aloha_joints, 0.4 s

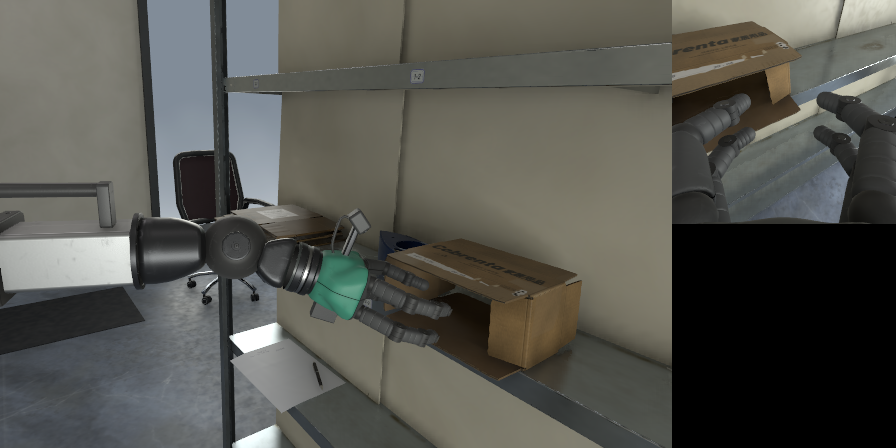R joints 67 61 100 -20 -21 111, 370 -811 1003, 26 -91 -33, -96 -28 0, 59, tips 18 -38 147, 18 38 146, -18 38 146, -18 -38 146. Torso joints 755. Camera -156 -768 1242, 96 13 -25, 15 -99 4
[1.161, 0.061, 0.100, -0.344, -0.361, 1.935, 0.47, 0.018, -0.038, 0.147, 0.018, 0.038, 0.146, -0.018, 0.038, 0.146, -0.018, -0.038, 0.146, 0.755]

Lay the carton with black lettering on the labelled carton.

[1.161, 0.060, 0.100, -0.366, -0.344, 1.956, 0.47, 0.018, -0.038, 0.147, 0.018, 0.038, 0.146, -0.018, 0.038, 0.146, -0.018, -0.038, 0.146, 0.707]
